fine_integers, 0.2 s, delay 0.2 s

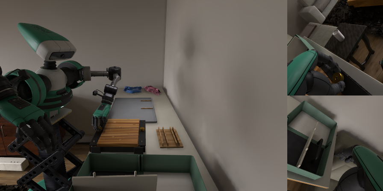R 401 -523 297, -1 0 -100, 100 -2 -1, 96, tips 15 -12 123, 21 106 124, 4 106 125, -13 107 122, -28 104 102. L 378 -79 104, 2 0 -100, 25 97 0, 15, tips 20 -32 124, 24 -64 125, 4 -61 124, -10 -43 56, -22 -42 51. Base. Camera 767 -884 566, -17 94 -30, 98 18 0
40122,-52327,29684,-22348,-22013,62,9600,1499,-1209,12305,2109,10569,12422,397,10635,12531,-1252,10671,12162,-2813,10438,10222,37819,-7897,10441,3936,31009,1,1487,2041,-3242,12368,2434,-6401,12498,421,-6057,12413,-1005,-4333,5569,-2185,-4180,5066,0,0,0

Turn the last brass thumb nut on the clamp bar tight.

40048,-52352,29703,-22353,-22016,52,9600,1492,-1200,12307,2112,10562,12425,393,10631,12533,-1256,10666,12164,-2815,10434,10224,37743,-7890,10497,3683,31038,-36,49,751,-6244,10968,2126,-4762,11895,532,-5007,11902,-1018,-4361,5550,-2137,-4161,5097,-1,3,0
